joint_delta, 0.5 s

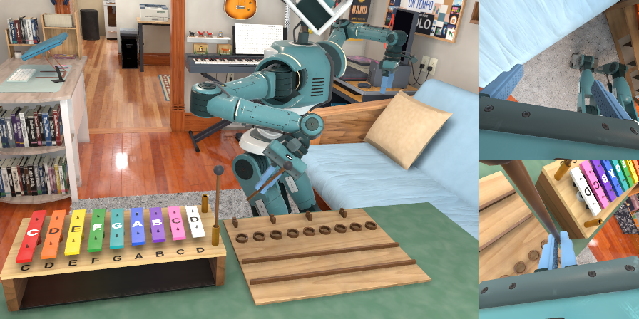R joints 95 108 -102 124 -125 116 -105, 194 -582 195, -35 -57 -74, -79 -25 56, 7. L joints 29 112 -16 128 114 -90 29, 282 387 294, 0 0 -100, 0 -100 0, 110. Torso joints 393. Base. Camera 605 -1454 704, -44 80 -41, 86 51 6

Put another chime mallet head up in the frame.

R347607651525497441642493 L500500502499501499500500
